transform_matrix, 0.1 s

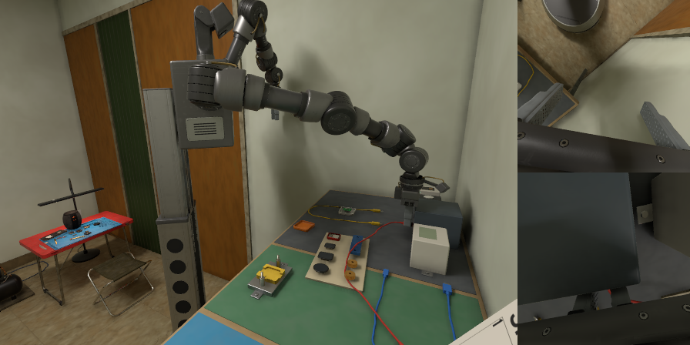R 687 -271 904, 0 1 -100, -60 -80 -1, 16. L 349 357 1241, 0 0 -100, 0 100 0, 110. Base. Camera 138 -1020 1284, 8 97 -23, 99 -9 -4
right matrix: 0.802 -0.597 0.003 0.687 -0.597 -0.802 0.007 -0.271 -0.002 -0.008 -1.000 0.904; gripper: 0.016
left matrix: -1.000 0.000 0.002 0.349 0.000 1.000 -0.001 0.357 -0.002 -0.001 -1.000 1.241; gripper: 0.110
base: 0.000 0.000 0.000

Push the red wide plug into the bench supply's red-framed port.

right matrix: 0.800 -0.599 0.024 0.695 -0.600 -0.800 -0.002 -0.277 0.021 -0.013 -1.000 0.904; gripper: 0.000
left matrix: -1.000 0.000 0.000 0.351 0.000 1.000 0.000 0.355 0.000 0.000 -1.000 1.241
base: 0.000 0.000 -0.001
